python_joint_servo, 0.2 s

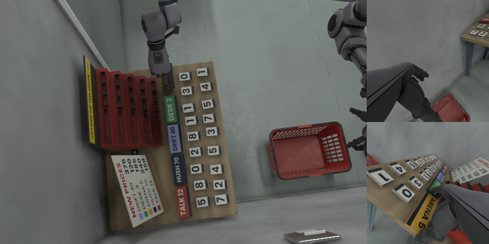R joints -62 42 115 11 -14 14, 158 -398 26, -1 -4 -100, 94 33 -2, 96, tips 14 1 126, 28 128 112, 5 122 122, -11 33 67, -26 32 63. L joints -12 -3 138 -2 -99 5, 334 258 187, -17 -8 -98, -98 -10 18, 96, tips 15 12 123, 26 -105 124, 5 -106 125, -16 -106 122, -40 -102 103. Torso joints 541. Base. Camera 590 -263 1101, -22 -3 -98, -13 99 0
right.servo_j([-1.079, 0.736, 2.000, 0.196, -0.236, 0.247])
right.gripper.move(0.096)
right.move_thumb(0.014, 0.001, 0.126)
right.move_index(0.028, 0.128, 0.112)
right.move_middle(0.005, 0.122, 0.122)
right.move_ring(-0.011, 0.033, 0.067)
right.move_little(-0.026, 0.032, 0.063)
left.servo_j([-0.210, -0.059, 2.409, -0.041, -1.728, 0.088])
left.gripper.move(0.096)
left.move_thumb(0.015, 0.012, 0.123)
left.move_index(0.026, -0.105, 0.124)
left.move_middle(0.005, -0.106, 0.125)
left.move_ring(-0.016, -0.106, 0.122)
left.move_little(-0.040, -0.102, 0.103)
torso.move(0.541)
base.move(0.000, 0.000, 0.000)

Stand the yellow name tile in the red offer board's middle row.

right.servo_j([-1.114, 0.763, 2.043, -0.124, -0.282, 0.513])
right.gripper.move(0.093)
right.move_thumb(0.014, 0.014, 0.126)
right.move_index(0.029, 0.128, 0.113)
right.move_middle(0.005, 0.110, 0.126)
right.move_ring(-0.010, 0.033, 0.068)
right.move_little(-0.025, 0.032, 0.063)
left.servo_j([-0.210, -0.052, 2.409, -0.037, -1.729, 0.092])
